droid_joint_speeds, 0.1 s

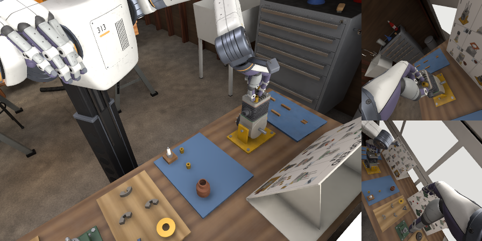R joints 51 117 2 129 -59 86 -145, 292 -344 495, 0 0 -100, 100 0 0, 96, tips 15 -12 123, 21 106 124, 4 106 125, -13 107 122, -28 104 102. L joints 105 4 -113 79 83 -99 134, 590 40 220, -1 0 -100, -44 -90 0, 9, tips 15 -29 125, 15 -64 125, 7 -43 74, -10 -40 66, -21 -40 59. Torso joints 801. Base. Camera 659 -577 668, -37 65 -67, 91 41 -10

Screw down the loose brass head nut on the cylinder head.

[0.00, 0.00, 0.00, 0.00, 0.00, 0.00, 0.00, 0.00, 0.000, 0.000, 0.000, 0.000, 0.000, 0.000, 0.000, 0.000, 0.000, 0.000, 0.000, 0.000, 0.000, 0.000, 0.000, 0.01, 0.01, 0.00, 0.02, 0.00, -0.01, 0.03, 0.91, 0.000, 0.000, 0.000, 0.000, -0.011, 0.005, 0.000, 0.000, 0.000, 0.000, 0.000, 0.000, 0.000, 0.000, 0.000, 0.000, 0.000, 0.000, 0.00]
